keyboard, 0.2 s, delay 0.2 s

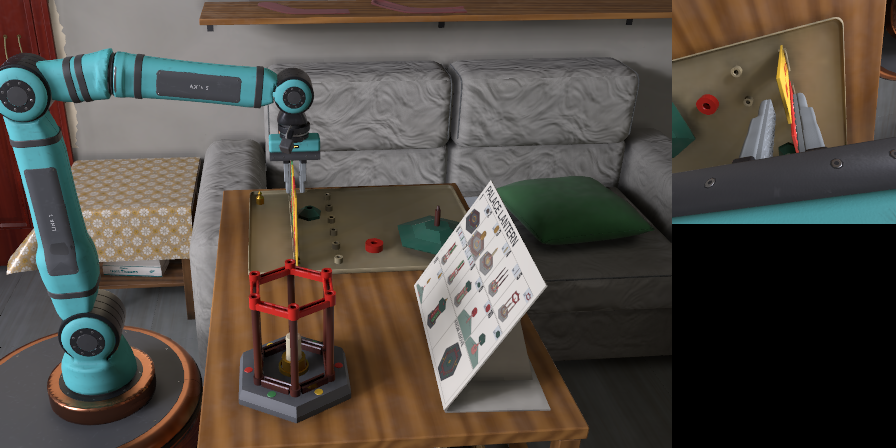R -88 724 1579, 0 100 0, -100 0 -9, 20. Base. Camera 931, 0 46 89, 100 0 0

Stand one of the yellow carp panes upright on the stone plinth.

> f1
